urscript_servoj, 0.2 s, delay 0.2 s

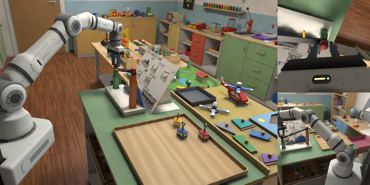R joints 19 53 52 0 74 -164, 733 -232 200, 1 0 -100, 58 82 0, 37. Torso joints 486. Base. Camera -596 -618 668, 89 15 -43, 19 -98 4
servoj([0.3337, 0.9303, 0.9098, 0.0035, 1.2950, -2.8634])
rq_move(170)
set_torso([0.486])
set_base([0.000, 0.000, 0.0000])

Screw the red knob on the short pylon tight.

servoj([0.3335, 0.9312, 0.9077, 0.0032, 1.2964, -2.8633])
rq_move(255)
set_base([0.000, 0.000, -0.0004])
